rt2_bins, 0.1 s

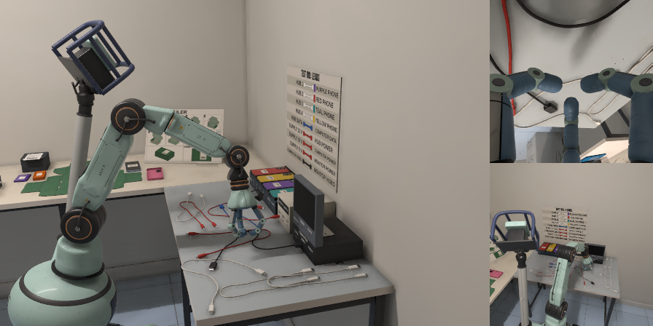R 469 -165 67, 3 -32 -95, 7 -94 32, 23, tips 0 -20 132, 17 10 131, -16 9 131. Base. Camera 171 -1407 710, 22 93 -30, 97 -24 -2

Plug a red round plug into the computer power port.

0 119 130 128 129 128 98 208 128 128 128 128 128 128 128 128 128 128 128 128
